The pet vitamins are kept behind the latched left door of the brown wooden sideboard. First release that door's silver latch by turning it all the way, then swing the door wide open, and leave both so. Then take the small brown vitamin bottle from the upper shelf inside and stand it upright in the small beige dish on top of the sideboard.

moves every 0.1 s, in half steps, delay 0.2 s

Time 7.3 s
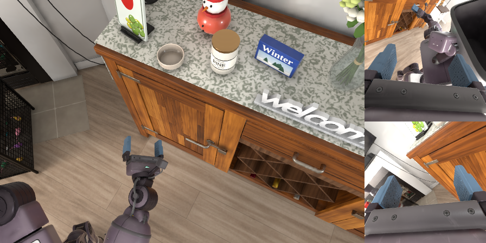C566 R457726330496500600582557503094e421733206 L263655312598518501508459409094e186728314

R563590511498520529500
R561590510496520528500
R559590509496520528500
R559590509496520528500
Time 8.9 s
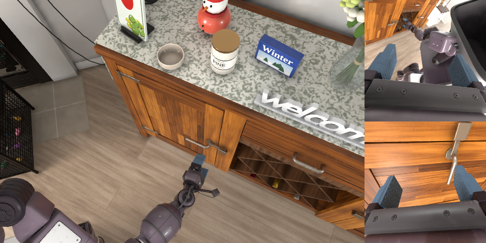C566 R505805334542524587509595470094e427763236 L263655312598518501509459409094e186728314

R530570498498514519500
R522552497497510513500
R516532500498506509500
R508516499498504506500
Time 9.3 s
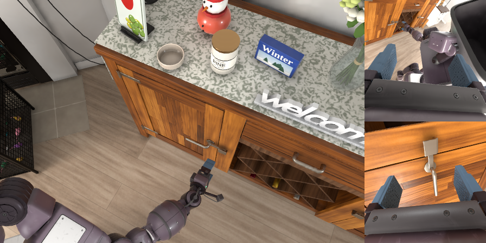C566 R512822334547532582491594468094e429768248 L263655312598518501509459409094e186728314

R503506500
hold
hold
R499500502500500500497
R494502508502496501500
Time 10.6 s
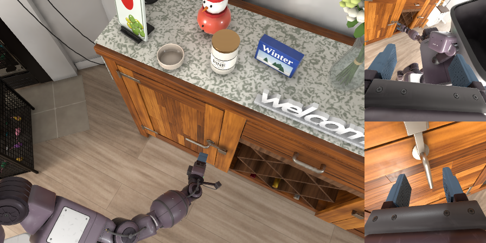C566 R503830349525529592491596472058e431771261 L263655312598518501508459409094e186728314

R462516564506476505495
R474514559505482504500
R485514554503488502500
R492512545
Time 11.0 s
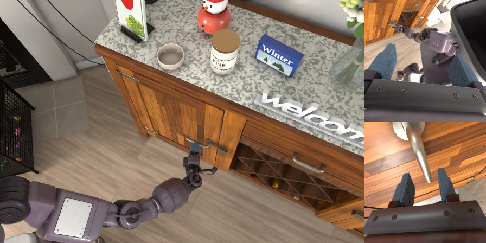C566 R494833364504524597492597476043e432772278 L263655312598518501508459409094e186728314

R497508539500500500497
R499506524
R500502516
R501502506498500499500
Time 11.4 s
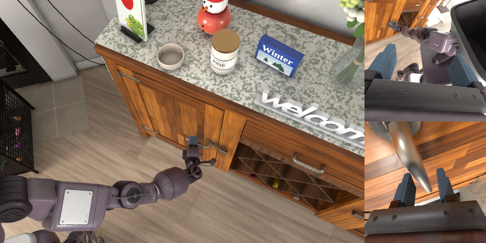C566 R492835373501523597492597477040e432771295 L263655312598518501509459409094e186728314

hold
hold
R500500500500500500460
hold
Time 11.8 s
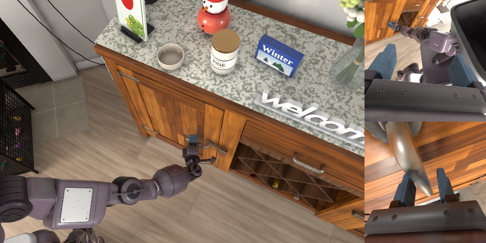C566 R492836374501524597492597476040e432770298 L263655312598518501508459409094e186728314

hold
hold
hold
hold
R502498501
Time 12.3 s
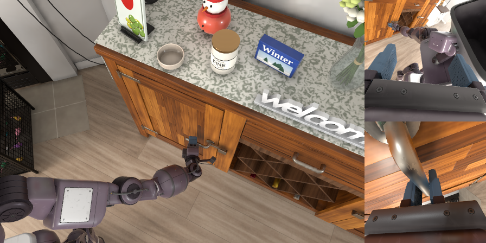C566 R492836374501524597493597476016e432770298 L263655312598518501508459409094e186728314

R502504501497500495500
R503512500491500485500
R506522499484500475500
R507528498481502470500
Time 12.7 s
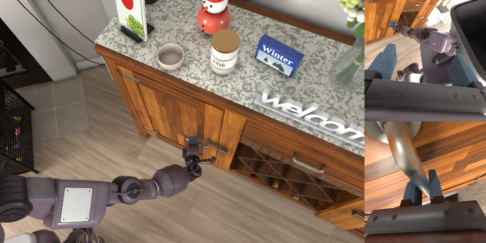C566 R492837374502525597495597475016e432770299 L263655312598518501508459409094e186728314

R510530497478502467500
R512530494476502466500
R515528494476502466500
R516526492476502466500
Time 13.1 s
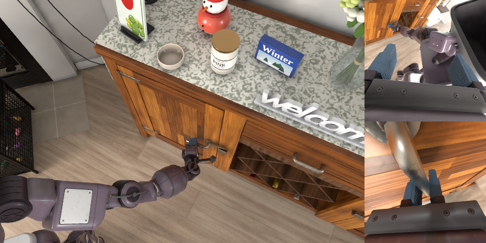C566 R493842373509536593516591463016e431772296 L263655312598518501508459409094e186728314

R518526494478504467500
R519524492479504465500
R520522491479504465500
R521520489476504466500
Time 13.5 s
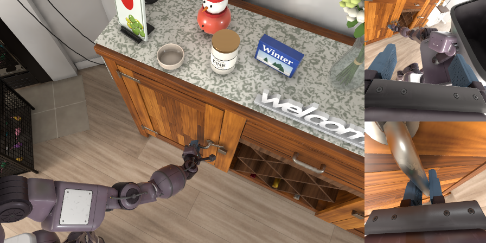C566 R496848372520547586537578449016e430773294 L263655312598518501508459409094e186728314

R524518489478504467500
R524516489479504465500
R526514487479504465500
R526512487479504465500
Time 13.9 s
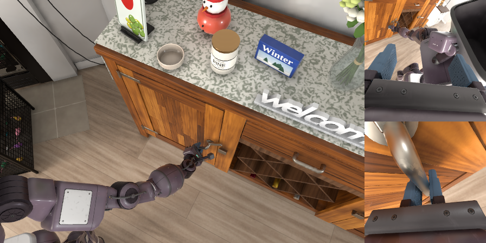C566 R500852370534552578553558438016e429774295 L263655312598518501508459409094e186728314

R527508485479506465500
R526506487480506464500
R524504489482504468500
R519500489487504474500
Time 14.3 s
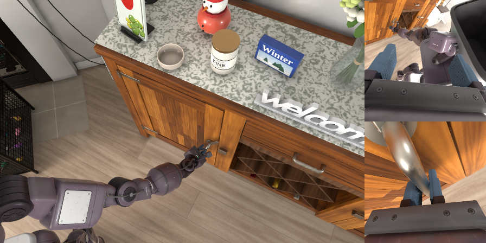C566 R506855367549553570563534430016e426775298 L263655312598518501509459409094e186728314

R513498493489504481500
R509498495493504487500
hold
hold
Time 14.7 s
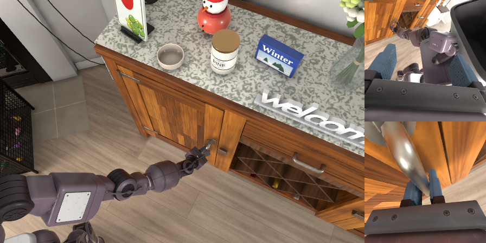C566 R509856365557551565566519427016e425775305 L263655312598518501509459409094e186728314

R505498497495500491500
hold
hold
R500498484496496492500
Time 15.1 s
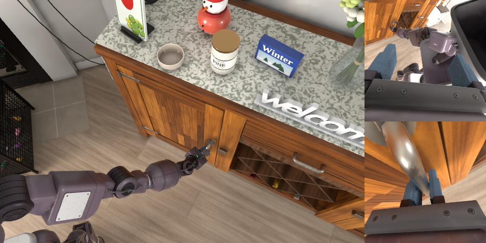C566 R509855365558550565566519427016e425774307 L263655312598518501508459409094e186728313

R488496470499490492500
R470496448499482492500
R454496436499472492500
R444498433499468489500
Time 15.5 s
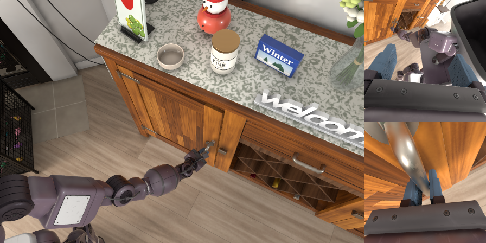C566 R506855362556547568569519430016e423778299 L263655312598518501508459409094e186728314

R438498433499466489500
R432498434497464488500
R430498440497464488500
R433498447497468488500
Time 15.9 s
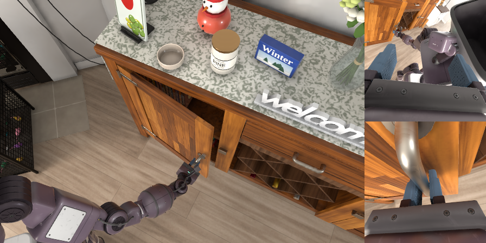C566 R494855349542540581582520447016e416785275 L263655312598518501508459409094e186728314

R438498456497472488500
R451498469494478488500
R466498481495484491516
R481500492495490491500
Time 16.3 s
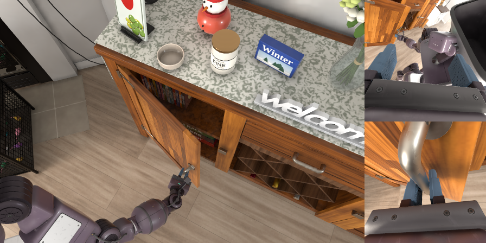C566 R481855338527536589592518465016e411786260 L263655312598518501508459409094e186728314

hold
hold
R498504499495498496500
hold
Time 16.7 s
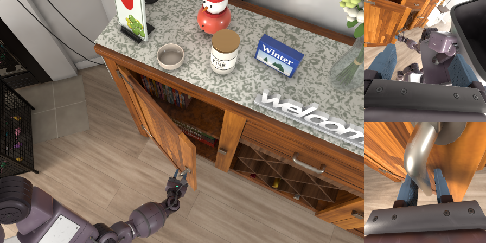C566 R478854336524536590594515469032e409786256 L263655312598518501508459409094e186727314

R500500497
R499496489e493500489
R496492476497500500500e491498475
R498484458496500499500
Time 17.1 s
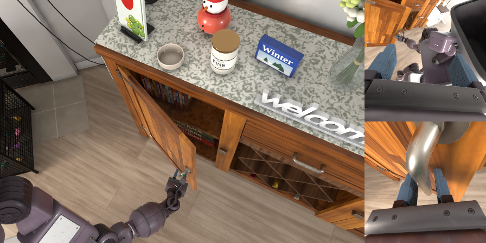C566 R477854336523537590594513470032e409786256 L263655312598518501508459409094e186728314

R505474442494498498503
R517466430494498498500
R531460428491498498510
R549458442490498497500
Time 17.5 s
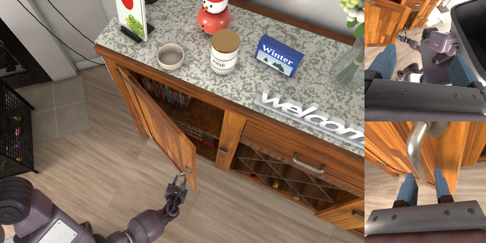C566 R478850326523540589595511470032e408783247 L263655312598518501508459409094e186728314

R566458465490498497511
R580460492490498497500
R591462511491498498511
R594462523491498498500
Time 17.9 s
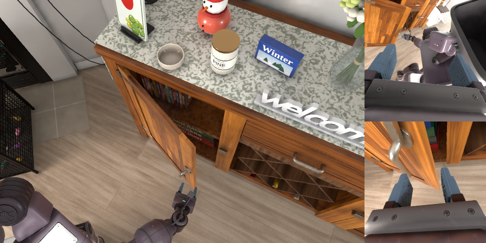C566 R489841315523546586595507470052e415774238 L263655312598518501508459409094e186728314

R592462529491498498509
R574460538491500498500
R554462551491500495506
R528466558491498495500
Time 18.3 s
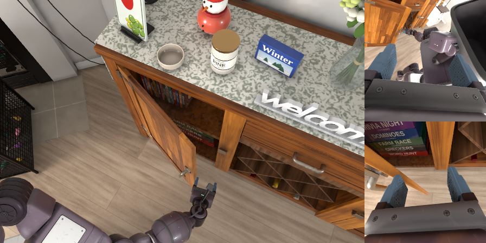C566 R509833320522551583596504472072e430767247 L263655312598518501508459409094e186728313

R508470560492498497500
R497482539496500499500
hold
hold
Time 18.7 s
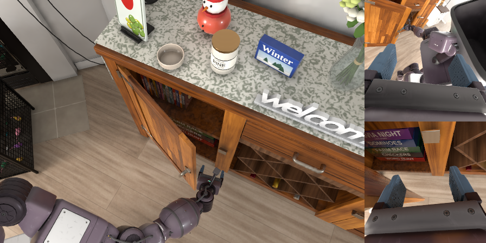C566 R514826333523555580596500473078e439760254 L263655312598518501508459409094e186728314

hold
R483494499500496500500
R465490496500492500500
R444490474501488498500
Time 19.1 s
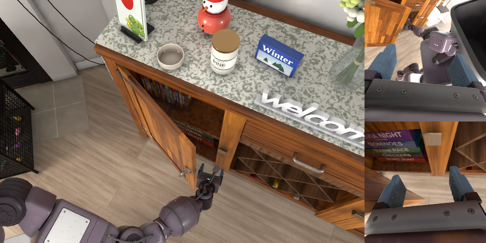C566 R514826333523555580596500473078e439759254 L263655312598518501508459409094e186728314

R428492453501486498500
R411492445503484500503
R405494446503484500500
R401498448503484500500
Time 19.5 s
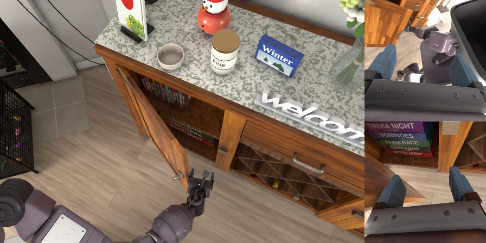C566 R500823326516555582598500481078e436757242 L263655312598518501508459409094e186728314

R399496453503484500500
R397494459503484500500
R396494461504486501500
R394496467504488501500
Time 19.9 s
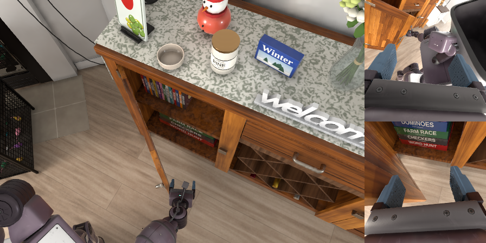C566 R479822316507553584600499492081e425756224 L263655312598518501508459409094e186728314

R391496473502488501500e438496449
R392496478502488501500e442496457
R392496486503490500500e444494461
R394496505503492500500e470484471
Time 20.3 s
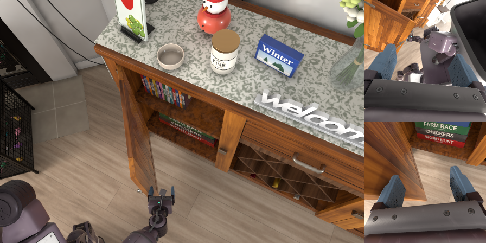C566 R453821308498552586600500502081e409753209 L263655312598518501508459409094e186728314

R395496524504492501500e494480482
R398496539504492501500e510488497
R402494547502494501500e515498507
R407494556502494501500e532502520
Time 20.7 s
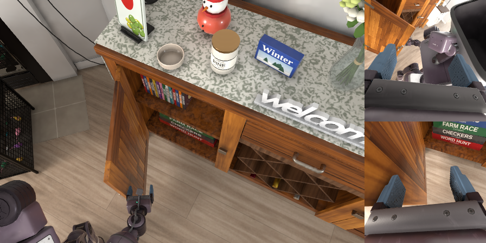C566 R433820311494549587600500507081e405751205 L263655312598518501508459409094e186728314

R409494563
R413494569503496500500
R416494571503496500500
R423494574504498501500
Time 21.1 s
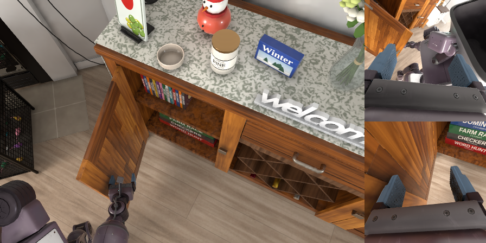C566 R413819324491548587599500510081e413750210 L263655312598518501508459409094e186727314

R432494576e572520600
R443494572
R451494568503502500500
R463496560
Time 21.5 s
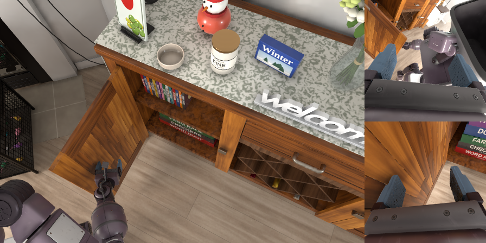C566 R397818340490546588599500511081e431752229 L263655312598518501508459409094e186728314

R471494553502502501500
R478496544500502500500
R481498536
R487498526
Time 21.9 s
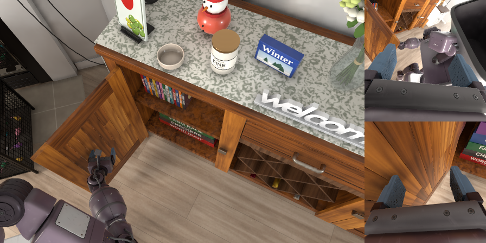C566 R389817352491544589600500510081e437758245 L263655312598518501508459409094e186728313

R494498518502502501500
hold
hold
hold
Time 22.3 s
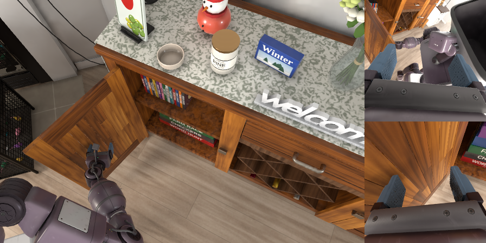C566 R387816357492544589600500508081e437761252 L263655312598518501508459409094e186728313

hold
hold
R509496505501502498500
R521494506501504498500
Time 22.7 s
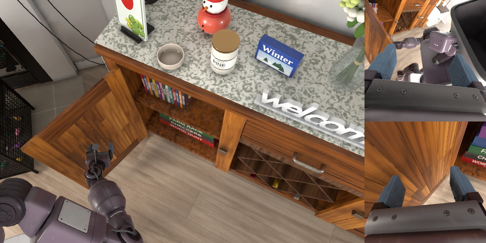C566 R387816357492544589600500508081e437761252 L263655312598518501508459409094e186728313

R540490511503508500500
R559486516506514499500
R578482521507518498500
R593478525508520496500
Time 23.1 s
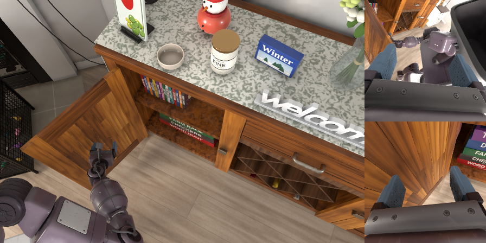C566 R393815359497542590600499504081e438760251 L263655312598518501508459409094e186728313

R603474525508524496500
R604474523510524497500
R605474522510524497500
R606474520510526497500e497502495
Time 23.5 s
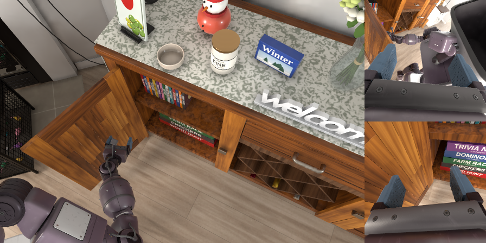C566 R413810364512537592599497488081e438758249 L263655312598518501508459409094e186728313

R605472519510526497500e498502499
R604472516508524496500e499502502
R606472515508524496500e501502506
R607472513510526497500
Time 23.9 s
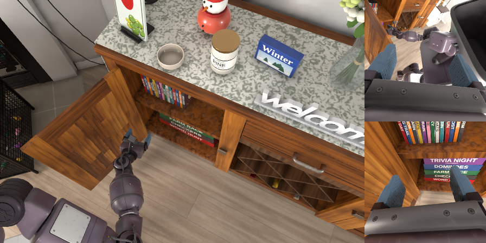C566 R439803369531530590595497468081e438758248 L263655312598518501508459409094e186728314

R608472512510526497500
R609470510510526497500
R607470506510526497500
R603474505508526496500
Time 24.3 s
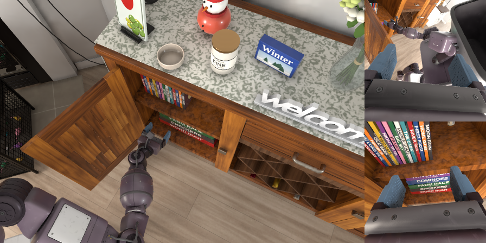C566 R460798371546524585588498453081e439758250 L263655312598518501508459409094e186728314

R586478504507522498500
R569482503507518498500
R547486502504512498500
R528492500501508498500
